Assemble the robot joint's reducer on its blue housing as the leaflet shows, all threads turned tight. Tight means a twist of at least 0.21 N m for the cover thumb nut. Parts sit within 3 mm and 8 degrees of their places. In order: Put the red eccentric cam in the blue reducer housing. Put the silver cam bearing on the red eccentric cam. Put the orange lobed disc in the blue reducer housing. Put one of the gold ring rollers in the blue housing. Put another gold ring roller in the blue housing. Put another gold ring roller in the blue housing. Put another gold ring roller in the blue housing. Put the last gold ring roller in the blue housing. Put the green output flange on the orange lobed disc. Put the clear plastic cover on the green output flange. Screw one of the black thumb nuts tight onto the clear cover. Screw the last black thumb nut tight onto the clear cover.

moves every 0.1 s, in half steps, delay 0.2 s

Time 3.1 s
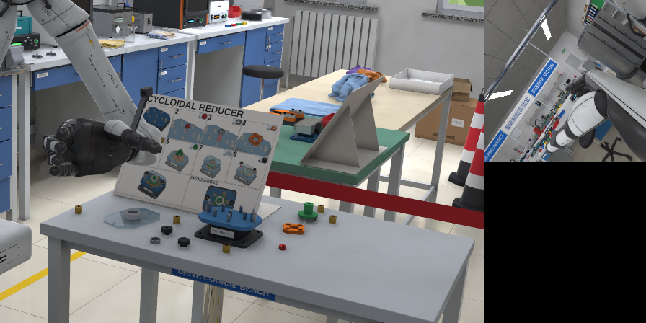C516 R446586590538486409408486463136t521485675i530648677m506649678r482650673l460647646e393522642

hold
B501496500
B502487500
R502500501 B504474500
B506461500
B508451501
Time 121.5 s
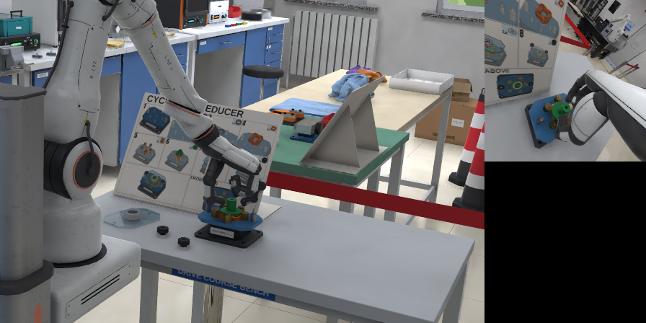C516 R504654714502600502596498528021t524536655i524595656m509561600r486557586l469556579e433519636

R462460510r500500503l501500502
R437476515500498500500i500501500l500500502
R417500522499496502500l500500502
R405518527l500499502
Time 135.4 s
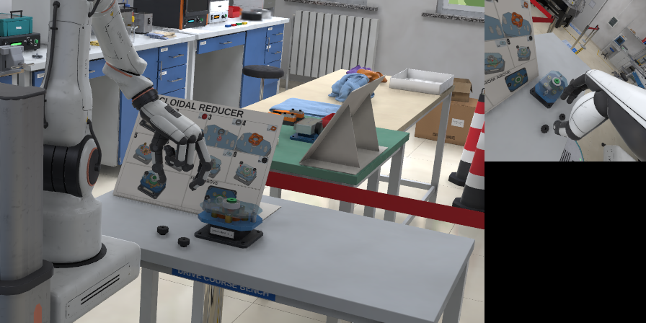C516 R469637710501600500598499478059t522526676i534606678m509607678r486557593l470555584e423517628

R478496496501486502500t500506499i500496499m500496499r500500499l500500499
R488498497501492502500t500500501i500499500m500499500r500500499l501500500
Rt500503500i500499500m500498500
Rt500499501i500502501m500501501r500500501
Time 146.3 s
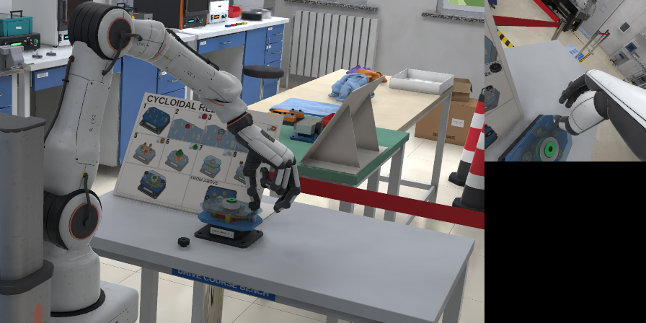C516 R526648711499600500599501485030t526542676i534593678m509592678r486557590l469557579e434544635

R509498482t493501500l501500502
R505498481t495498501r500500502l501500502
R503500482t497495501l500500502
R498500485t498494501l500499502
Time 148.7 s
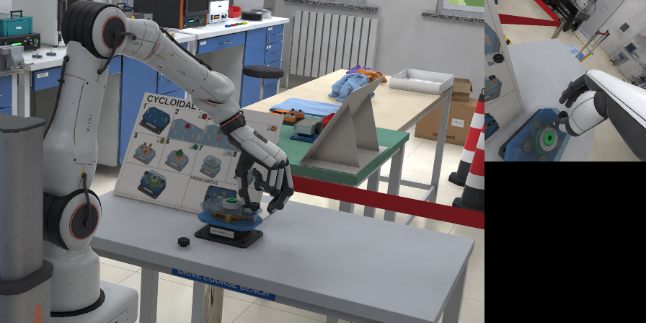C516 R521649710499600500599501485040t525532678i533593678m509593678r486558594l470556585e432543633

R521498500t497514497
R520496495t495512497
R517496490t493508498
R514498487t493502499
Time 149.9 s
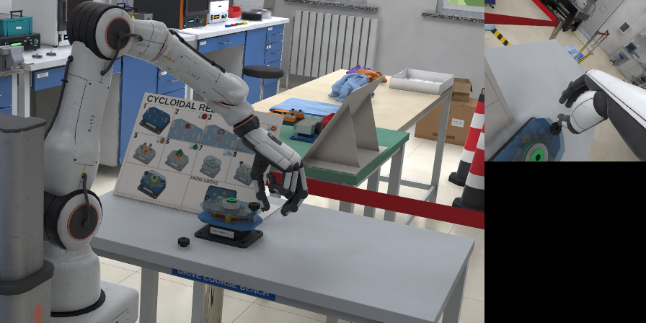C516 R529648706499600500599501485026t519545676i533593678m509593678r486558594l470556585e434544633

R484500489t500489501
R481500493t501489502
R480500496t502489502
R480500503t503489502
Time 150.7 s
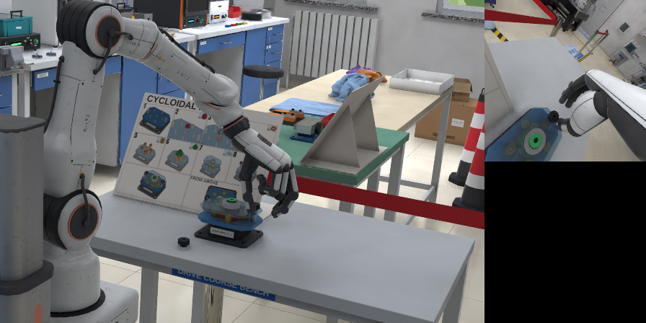C516 R523649703500600500599500485039t518533677i533593678m509593678r486558594l470556585e430543629

R491498516t506504500
R495498517t505507499
R499498516t505508499
R501498511t504509499
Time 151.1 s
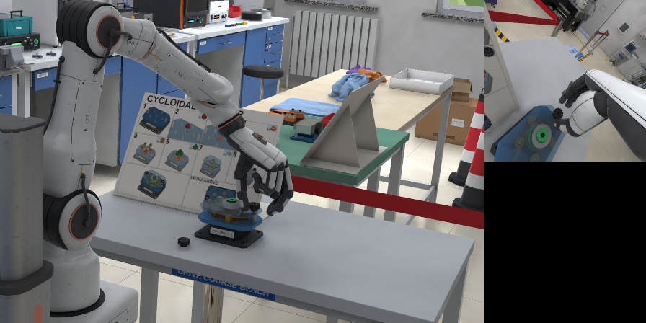C516 R520649705500600500599500485041t520531678i533593678m509593678r486558594l470556585e430543630

Rt504510498
Rt504511498
Rt504512498
Rt504513498
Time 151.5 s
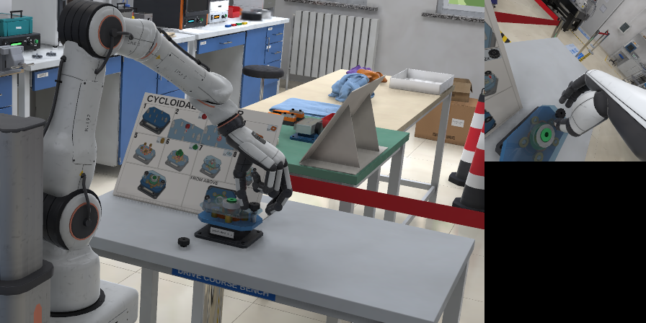C516 R520649707499600499599501485039t521532678i533593678m509593678r486558594l470556585e431543631

R508496509t504514498
R510496515t504515497
R514496516t504516497
R517496513t503518497
R519496507t500517496
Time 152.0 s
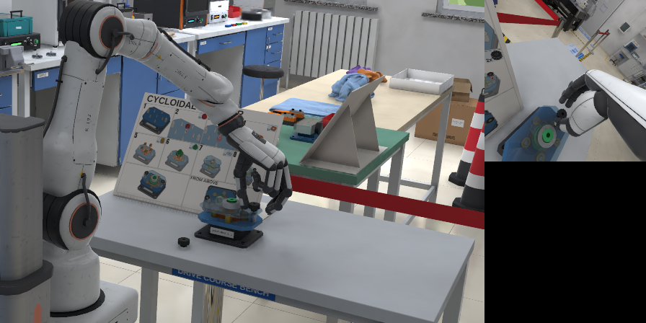C516 R520649709499600500599501485039t522533678i533593678m509593678r486558594l470556585e431543632

R520496504t498516496
R520498497t495511497
R518498495t494504499
R516498494t494499500
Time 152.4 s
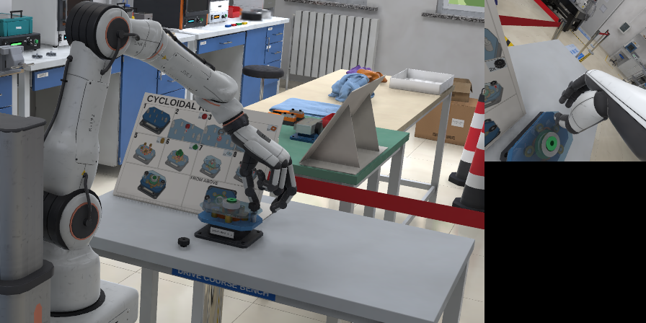C516 R523648712499600500599501485024t528548675i533593678m509593678r486558594l470556585e434544635

R515498492t494495501
R512498489t496493502
R508500488t497492502
R506500485t498492502
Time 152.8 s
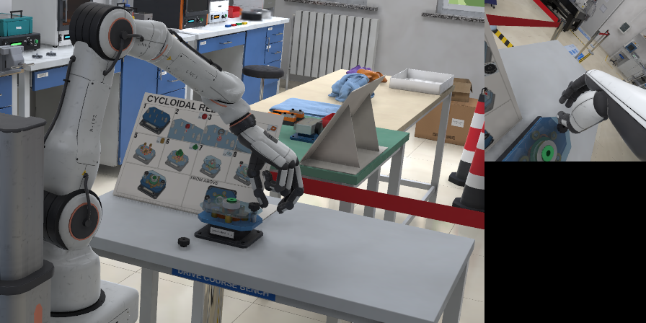C516 R527648710499600500599501485022t522550674i533593678m509593678r486558594l470556585e435544635

R502500484t498491502
R499500483t498491502
R495500482t498491501
R492500483t498490501
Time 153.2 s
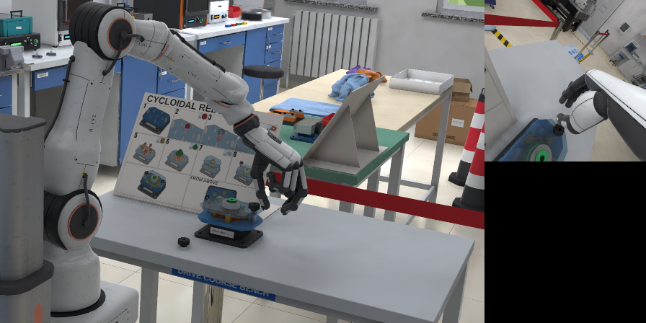C516 R529648708499600500599501485026t521545676i533593678m509593678r486558594l470556585e435544634

R487502486t498489501
R485502487t498489502
R482502491t498487502
R479502494t499486503
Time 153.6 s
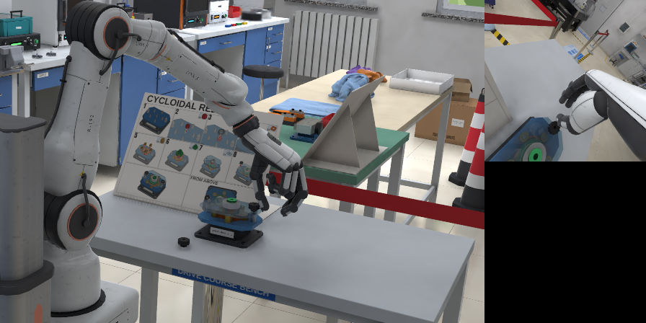C516 R529648705500600500599500485028t521544675i533593678m509593678r486558594l470556585e433543632

R478502498t500485503
R479500502t503486503
R479500507
R483500510t506495500
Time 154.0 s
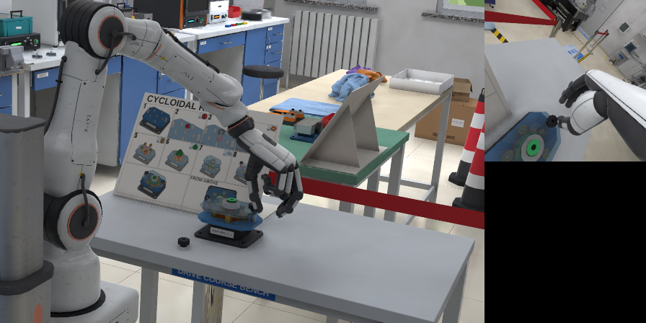C516 R526648703500600500599500485031t517541676i533593678m509593678r486558594l470556585e431543630

R487498511t507499500
R490498514t506503499
R491498516t505506499
R496498515t504508499
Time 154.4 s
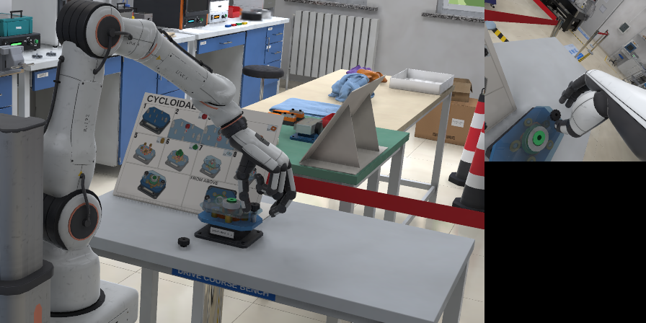C516 R522649704500600500599500485043t519529678i533593678m509593678r486558594l470556585e430543630

R500498515t504509499
R504498516t504510499
R506498516t504512499
R510498515t504513499
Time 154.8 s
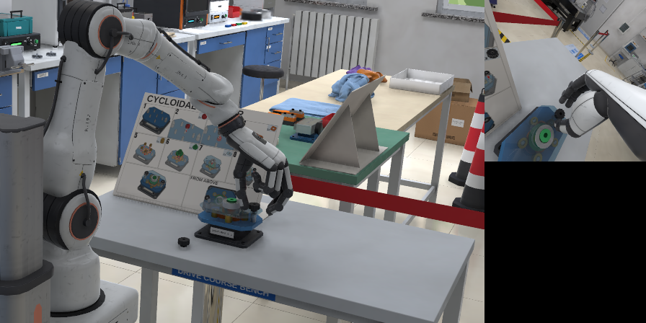C516 R520649707500600499599500485041t521531677i533593678m509593678r486558594l470556585e431543631

R513498512t503514498
R516498509t501515498
R520498504t499514497
R519498499t497513497
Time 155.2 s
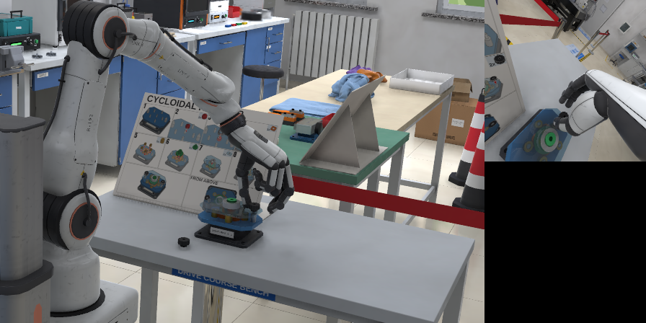C516 R521649711499600500599501485038t525534678i533593678m509593678r486558594l470556585e432544634

R518498495t495509498
R517498492t494503499
R515498490t494500500
R512498489t493499500
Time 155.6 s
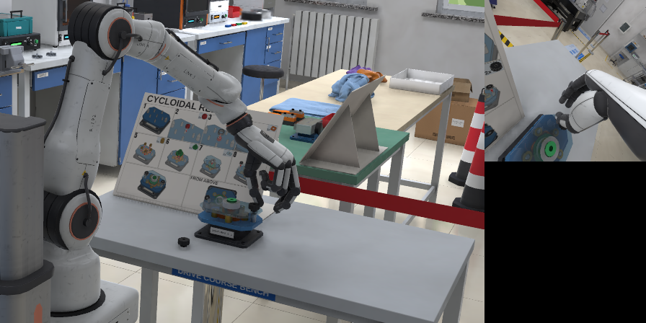C516 R525649711499600500599501485025t526547675i533593678m509593678r486558594l470556585e434544636

R508498486t494497500
R507500483t495495500
R504500485t497493501
R498500485t498493501
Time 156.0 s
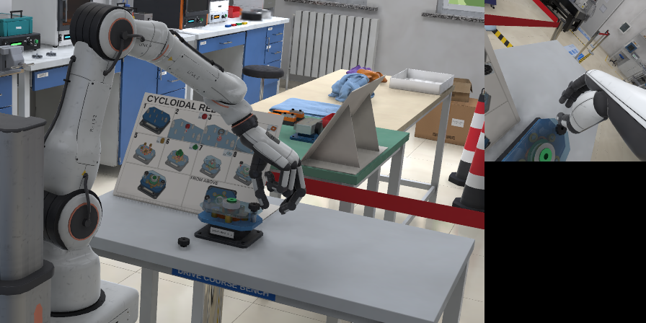C516 R528648709499600500599501485024t521548675i533593678m509593678r486558594l470556585e435544635

R494498484t499492502
R492500483t499491502
R489500487t499490502
R485500487t499490502
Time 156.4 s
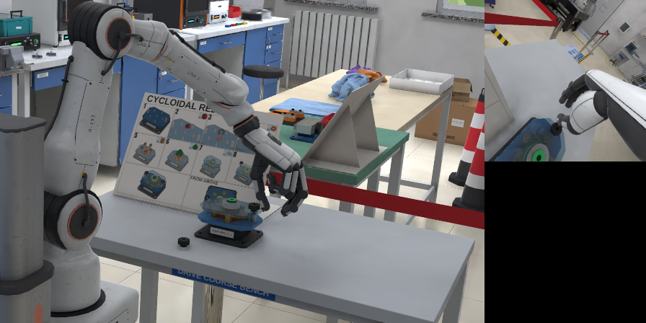C516 R529648706499600500599500485027t520545675i533593678m509593678r486558594l470556585e434544633

R482502491t500489502
R481502495t501488502
R480502498t502488502
R478500504t503488502
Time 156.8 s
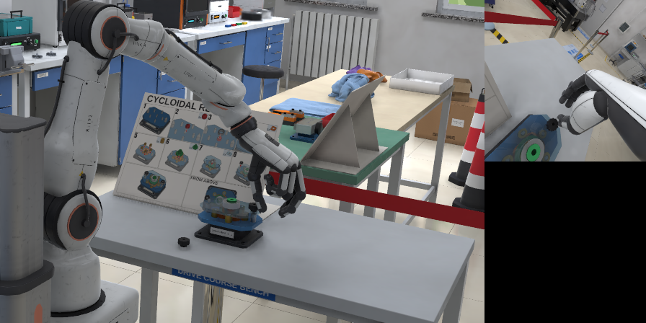C516 R527648703500600500599500485028t518544676i533593678m509593678r486558594l470556585e432543631

R479500507t505490502
R483500510
R486498513t507497501
R489498516t507500500
